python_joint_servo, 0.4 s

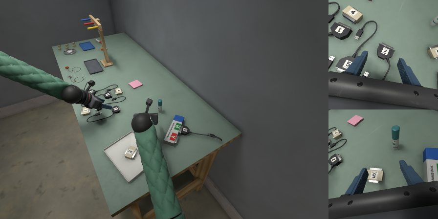R joints 45 -9 -69 91 -158 63 22, 641 490 101, 41 67 -62, 87 -50 2, 74. L joints 42 112 -83 127 -165 27 91, 469 705 79, 65 18 -73, 28 -96 2, 70. Torso joints 742. Camera 415 -72 748, 35 61 -71, 88 -48 2
right.servo_j([0.792, -0.157, -1.208, 1.582, -2.754, 1.092, 0.385])
right.gripper.move(0.074)
left.servo_j([0.736, 1.949, -1.453, 2.218, -2.879, 0.465, 1.580])
left.gripper.move(0.070)
torso.move(0.742)

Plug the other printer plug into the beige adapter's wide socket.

right.servo_j([0.844, -0.158, -1.321, 1.587, -2.865, 1.098, 0.644])
left.servo_j([0.918, 2.001, -1.633, 2.171, -2.861, 0.321, 1.420])
torso.move(0.744)
